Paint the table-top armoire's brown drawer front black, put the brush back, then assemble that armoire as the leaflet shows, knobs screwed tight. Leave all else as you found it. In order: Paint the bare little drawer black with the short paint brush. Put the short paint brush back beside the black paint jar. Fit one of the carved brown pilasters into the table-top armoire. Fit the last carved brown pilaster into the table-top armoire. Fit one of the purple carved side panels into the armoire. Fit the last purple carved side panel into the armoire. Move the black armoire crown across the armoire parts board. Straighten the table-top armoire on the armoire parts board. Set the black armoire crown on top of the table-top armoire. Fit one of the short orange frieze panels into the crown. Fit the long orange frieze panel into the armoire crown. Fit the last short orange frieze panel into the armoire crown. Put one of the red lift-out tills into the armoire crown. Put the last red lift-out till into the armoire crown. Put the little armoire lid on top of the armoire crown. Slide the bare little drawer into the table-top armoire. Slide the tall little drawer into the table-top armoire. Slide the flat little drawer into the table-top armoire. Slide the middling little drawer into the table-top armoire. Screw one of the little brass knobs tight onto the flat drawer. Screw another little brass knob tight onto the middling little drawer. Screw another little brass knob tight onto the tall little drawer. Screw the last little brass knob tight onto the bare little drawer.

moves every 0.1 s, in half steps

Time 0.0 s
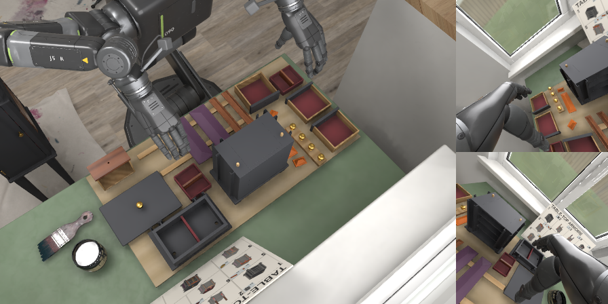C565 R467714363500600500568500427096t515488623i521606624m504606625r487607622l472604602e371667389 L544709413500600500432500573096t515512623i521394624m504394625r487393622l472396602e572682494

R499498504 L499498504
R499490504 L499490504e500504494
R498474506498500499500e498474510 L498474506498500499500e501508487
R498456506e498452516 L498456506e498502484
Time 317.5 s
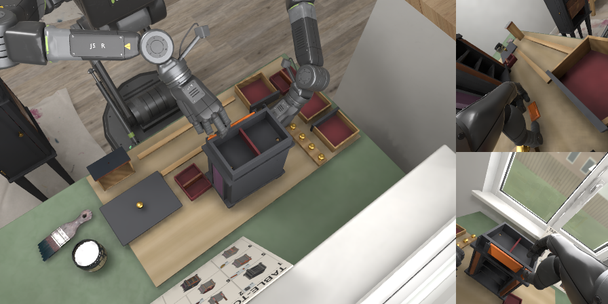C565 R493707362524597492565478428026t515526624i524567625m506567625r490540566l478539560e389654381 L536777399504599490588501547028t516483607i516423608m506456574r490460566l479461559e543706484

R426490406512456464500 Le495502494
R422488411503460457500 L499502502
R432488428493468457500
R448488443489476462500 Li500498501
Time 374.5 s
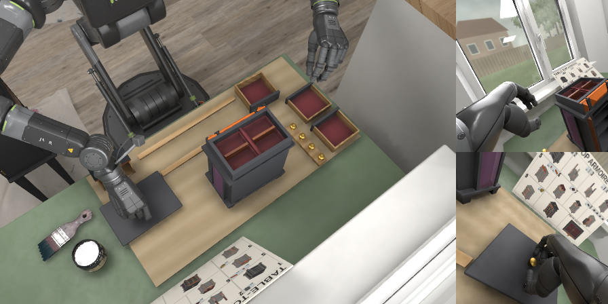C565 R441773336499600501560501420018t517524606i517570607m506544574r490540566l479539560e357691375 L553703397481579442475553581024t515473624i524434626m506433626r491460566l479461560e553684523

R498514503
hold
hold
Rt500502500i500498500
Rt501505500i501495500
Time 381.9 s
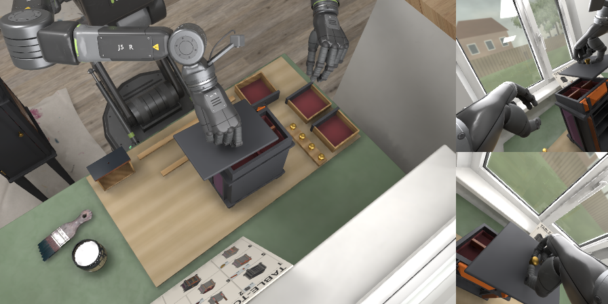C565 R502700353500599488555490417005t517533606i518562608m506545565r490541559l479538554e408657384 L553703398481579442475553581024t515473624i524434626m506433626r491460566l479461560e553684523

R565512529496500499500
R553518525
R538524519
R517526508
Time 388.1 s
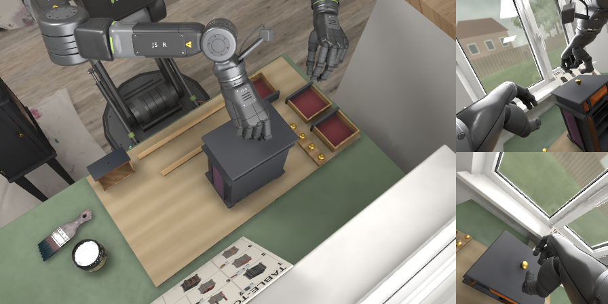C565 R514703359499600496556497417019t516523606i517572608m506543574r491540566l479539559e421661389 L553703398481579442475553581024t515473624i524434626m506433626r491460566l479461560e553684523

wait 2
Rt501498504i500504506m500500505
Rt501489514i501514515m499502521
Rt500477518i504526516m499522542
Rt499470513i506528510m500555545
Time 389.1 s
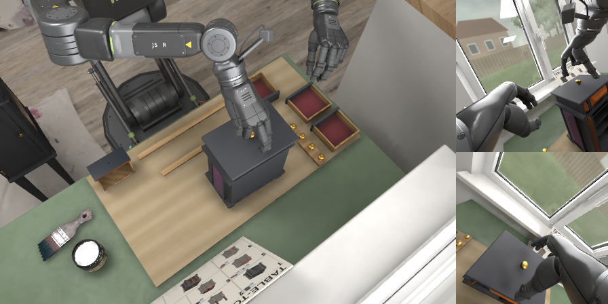C565 R514703359499600496556497417096t515488623i523603625m506603626r491540566l479539559e421661388 L553703398481579442475553581024t515473624i524434626m506433626r491460566l479461560e553684523

hold
hold
R464496495t500507501i500497501m500498500e468490486 L500488500507504500500
R429496491t500513502i500491501m500492500e429482471 L500482500513506500500
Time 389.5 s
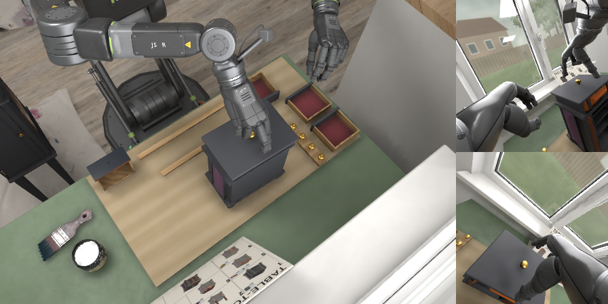C565 R512703359499600496556497417096t515489623i524604625m507606625r491540566l479539559e419660387 L554703398480580444476552582024t515473624i524434626m506433626r491460566l479461560e553684522

R398496486t500515501i500488501m500488500e402486461 L494486498
R386502489501500498500t500513500i500490500m500488500e392490464 L490500500501500498500
R382508491t500510500i500491499m500488500 L494510501493496500500
R381514495500502500500t500504500i500492500m500489500 L498508503490496500500
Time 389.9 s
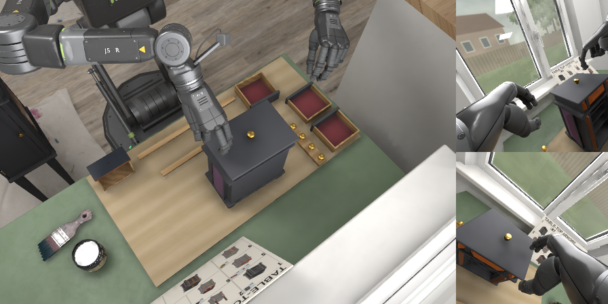C565 R490704357500600496556497417070t515506624i523590626m506592625r491540566l479539559e396657380 L553702398480581445477550583024t515473624i524434626m506433626r491460566l479461560e553684522

R384522498500502500500t500503500i500497500m500495500 L498504503493498500500
R384530498t500502500m499500500
R386538499502498501500t500507500i500499500m500500499r500500499e391524495
R387542500t500501500i500499500m500498500r499500500e390528502
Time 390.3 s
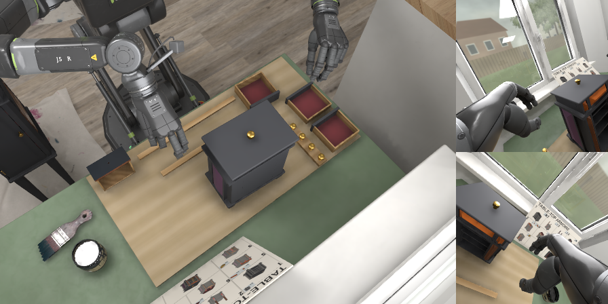C565 R466710357500600496555496417062t515510625i523587626m506587625r491540566l479539559e372662377 L553703398481579442476553581024t515473624i524434626m506433626r491460566l479461560e553684523

R389546501502498501500t500501500i500500499m500498500e391538508
R392548501504498501500t500497500i500498500m500498501e394544515
R393552499504496501500m500499500
R394554498
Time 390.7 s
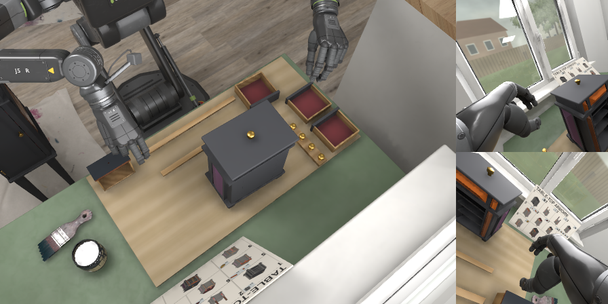C565 R443720357501600497557498418060t515510625i523585626m506585626r490540566l479539559e349671381 L553703398481579442476553581024t515473624i524434626m506433626r491460566l479461560e553684523

R397556497502498501500
R400556497502498501500
R412558496
R428554499502498501500
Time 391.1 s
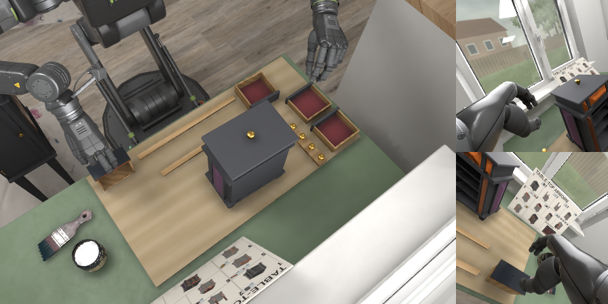C565 R423733356500600498558498419060t515509625i523584626m506584625r490540566l479539559e330683390 L553703398481580442476553581024t515473624i524434626m506433626r491460566l479461560e553684523

R453544499
R476534499
R490518500
R497504500
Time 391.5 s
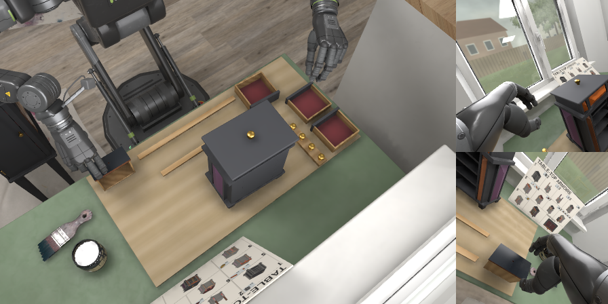C565 R416741356500600499559499419060t515509625i523584626m506584625r490540566l479539559e324688394 L553703398481580443476553581024t515473624i524434626m506433626r491460566l479461560e553684523

hold
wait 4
R502498501 L502498501
R503498502
hold
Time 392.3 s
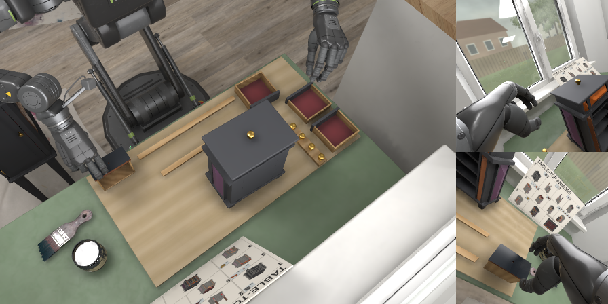C565 R416741356500600499559499419060t515509625i523584626m506584625r490540566l479539559e325688394 L553703398481580442476553581024t515473624i524434626m506433626r491460566l479461560e553684523

hold
hold
R502516501
R503534502
R502540501
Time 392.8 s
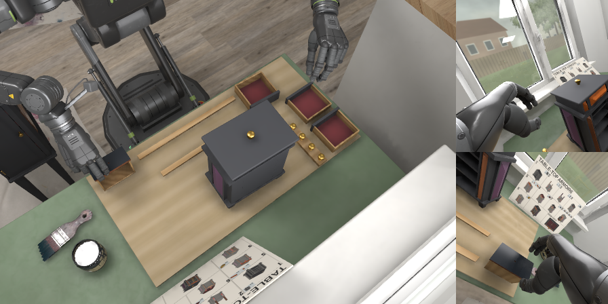C565 R417744356500600499559499419060t515509625i523584626m506584625r490540566l479539559e325688394 L553703398481580442476553581024t515473624i524434626m506433626r491460566l479461560e553684523

R502534501
R499528502
R499524502
R499512502
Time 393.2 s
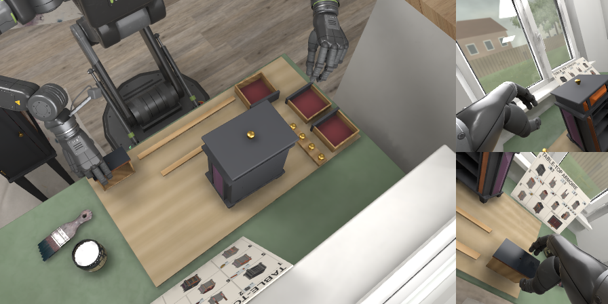C565 R417751356500600499559499419060t515509625i523584626m506584625r490540566l479539559e326689393 L553703398481580443476553581024t515473624i524434626m506433626r491460566l479461560e553684523

R500504503 L500498503
hold
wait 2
Rt500504500i500496500m500495500
hold
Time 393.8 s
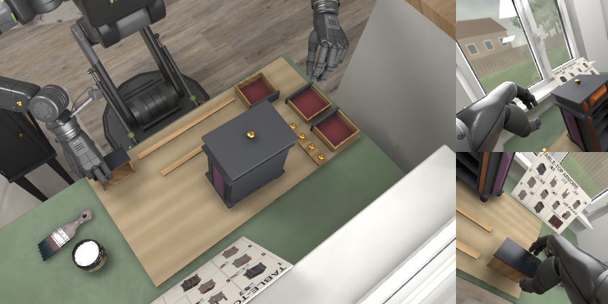C565 R417752356500600499559499419059t515510625i523583626m506583625r490540566l479539559e326689393 L553703398481580443476553581024t515473624i524434626m506433626r491460566l479461560e553684523

Rt500504500m500495500
Rt500504500i500495500m500495500
Rt500504500i500495500m500495500
Rt500504500i500495500m500495500
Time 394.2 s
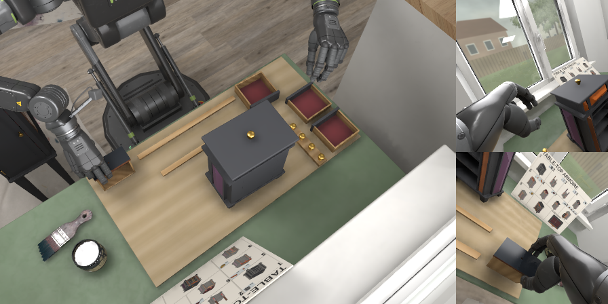C565 R417752356500600499559499419047t515515625i523577626m506577625r490540566l479539559e326689393 L553703398481580443476553581024t515473624i524434626m506433626r491460566l479461560e553685523

Rt500504500i500494500m501500500
Rt500499500i500497500m500501500
R499498502t500508499i500496499m500496499r500500499
Rt501518497i499492498m499491498r500500497l500500497
Rt502525495i499489498m500488497
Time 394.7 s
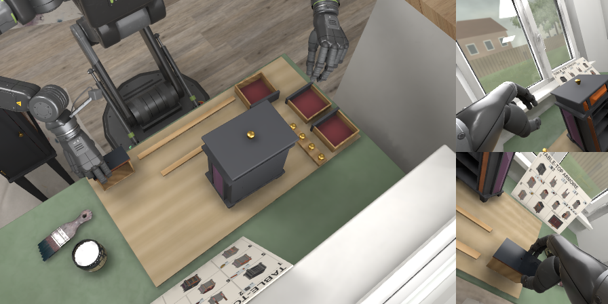C565 R417752356500600499559499419043t515516625i523574625m506575625r490540564l479539558e326689393 L553703398481580443476553581024t515473624i524434626m506433626r491460566l479461560e553685523

Ri499489498r500500497l501500497
Rt502525495i499487498m500488497r500500497l501501498
Rl501501498
Rr500500497l500500498
Ri499487497r500501497l500500498
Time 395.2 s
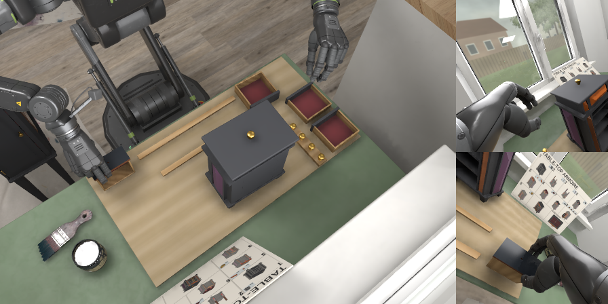C565 R417752356500600499559499419043t515517625i523574626m507574625r490540561l479540555e326689393 L553703398481580443476553581024t515473624i524434626m506433626r491460566l479461560e553684523

hold
Rr500501497l500501498
hold
hold
Rr500501499l501498501
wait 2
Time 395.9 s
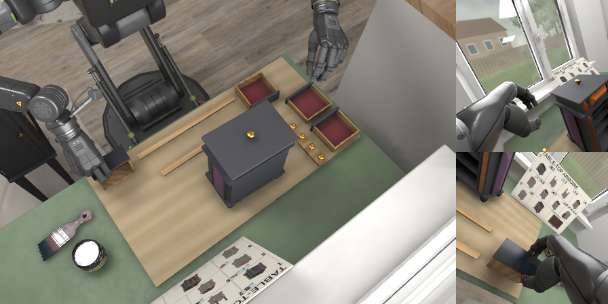C565 R417752356500600499559499419042t515517625i524574626m507574625r490542557l479538554e326689393 L553703398481580443476553581024t515473624i524434626m506433626r491460566l479461560e553685523

Rl501499501
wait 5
R499486502
R499474502
R500472500
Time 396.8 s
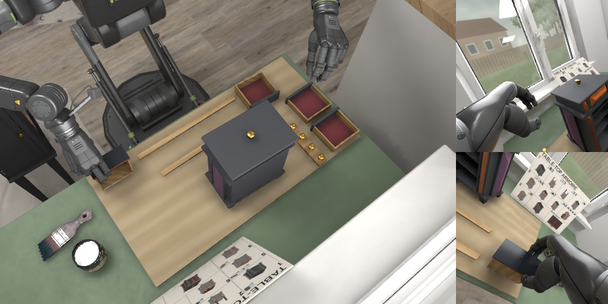C565 R417749356500600499559499419042t515516625i524574626m507574625r490542557l479538554e326689393 L553703398481580443476553581024t515473624i524434626m506433626r491460566l479461560e553685523

R500478503
R500486503
hold
R500496500
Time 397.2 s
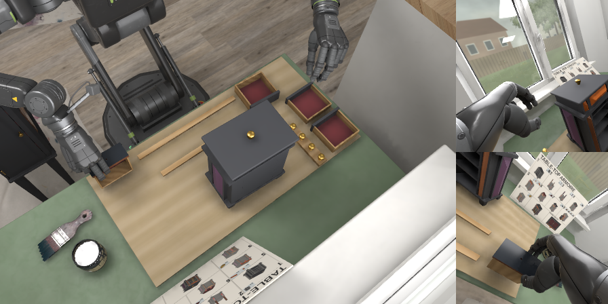C565 R417747356500600499559499419042t515516625i524574626m507574625r490542557l479538554e325689393 L553703398481580443476553581024t515473624i524434626m506433626r491460566l479461560e553685523

hold
hold
hold
R504478498 L465500503509500502500
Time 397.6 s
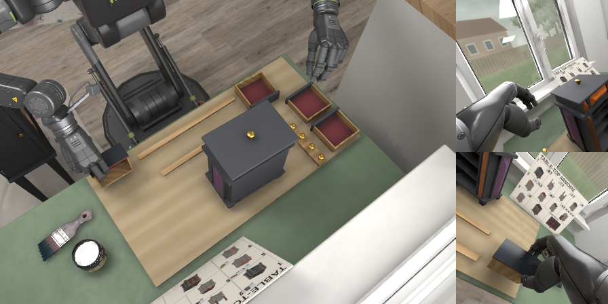C565 R417746356500600499559499419042t515516625i524574626m507574625r490542557l479538554e326689393 L553703398481580443476552582024t515473624i524434626m506433626r491460566l479461560e553685523

R514462495498498499500e508486493 L428504503523500502500
R536468489493494490500e517482488 L399508501539496505500e498470489
R555488484487492478500 L387518497550492507500e487438440
R562504487480490470500e514504485 L384530495553488510500
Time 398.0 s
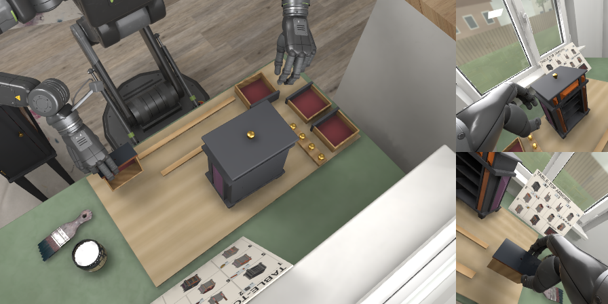C565 R426742353510599492561488422042t515516625i524574626m507574625r490542557l479538554e328687391 L531707399478592467471526592024t515473624i524434626m506433626r491460566l479461560e552676516

R558510496475490466500 L383532492548484509500
R551508509472490464500 L379534494540480510500
R543514520472490464500 L382542496533476510500
R539510527471490463500 L384542495526476509500
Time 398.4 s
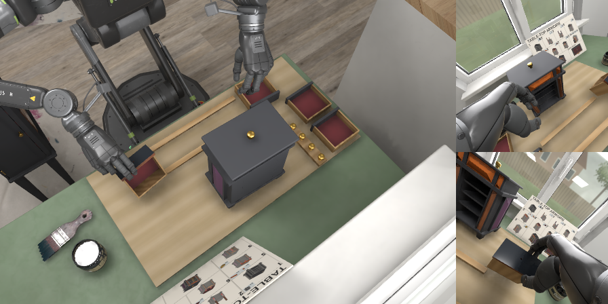C565 R437744353535590475560458432042t515516625i524574625m507574625r490542557l479538554e330690389 L506715398475596490456498590024t515473624i524434626m506433626r491460566l479461560e546665498

R537510533468492463500e505544496 L385544493520476510500
R537510538468494463500e514548491 L394542495512480507500
R535510539467498465500e528550483 L405536496508486503500
R537506543465500466500 L430526497
